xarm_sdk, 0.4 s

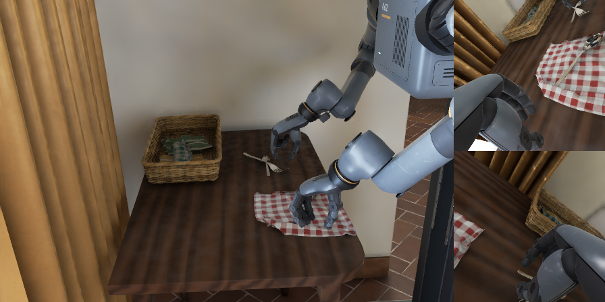R 353 -196 77, 8 1 -100, 99 -14 7, 11, tips 17 27 123, 25 65 125, 6 43 75, -13 40 67. L 331 195 94, -1 -1 -100, -76 65 0, 28, tips 17 -24 124, 26 -69 124, 6 -69 124, -15 -70 121. Base. Camera 538 1063 648, -1 -92 -40, -100 3 -4
right.set_servo_cartesian([352.5, -196.3, 76.8, 175.8, -1.2, 82.1])
right.set_gripper_position(95)
right.move_thumb(16.6, 27.1, 123.3)
right.move_index(25.2, 65.2, 125.0)
right.move_middle(5.6, 43.4, 74.9)
right.move_ring(-13.1, 40.3, 66.7)
left.set_servo_cartesian([330.5, 194.8, 93.7, 179.9, -0.6, -130.4])
left.set_gripper_position(252)
left.move_thumb(16.8, -24.1, 123.8)
left.move_index(25.5, -69.1, 124.4)
left.move_middle(5.6, -68.9, 124.1)
left.move_ring(-14.6, -70.0, 121.0)
base.move(0.0, 0.0, 0.0)

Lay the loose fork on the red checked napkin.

right.set_servo_cartesian([383.0, -263.3, 70.0, 179.3, -0.1, 94.0])
right.set_gripper_position(98)
right.move_index(25.5, 65.3, 124.5)
right.move_middle(5.6, 43.5, 75.0)
right.move_ring(-13.1, 40.3, 66.8)
left.set_servo_cartesian([330.5, 195.1, 93.8, 179.9, -0.6, -130.4])
left.set_gripper_position(250)
left.move_thumb(16.7, -24.3, 123.0)
left.move_index(25.3, -69.7, 124.2)
left.move_middle(5.6, -69.2, 124.1)
left.move_ring(-15.0, -69.9, 121.0)
